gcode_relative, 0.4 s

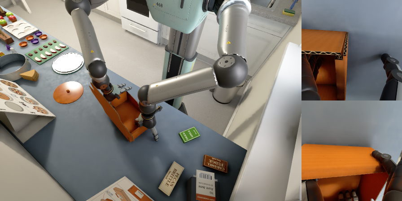R 480 -74 905, -27 0 -96, -96 -4 27, 76, tips 0 -46 145, 23 101 130, 0 48 147, -23 103 129. L 510 166 879, 0 2 -100, 23 97 2, 121, tips 0 69 145, 23 -69 146, 0 -70 146, -23 -69 146. Base. Camera 818 382 1672, -48 -32 -81, -59 81 3

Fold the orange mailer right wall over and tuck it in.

T1 G91 G1 X1.2 Y-2.5 Z0.4 A1.4 B1.2 C-7.6 S74.6
T1 M100 (thumb) 0.0 -1.3 -0.1
T1 M100 (middle) 0.0 -1.2 -0.3
T2 G91 G1 X-0.2 Y-1.2 Z0.4 A0.0 B0.0 C0.0 S116.0
T2 M100 (middle) 0.0 1.2 -0.1
M100 (base) -0.1 -0.3 0.0
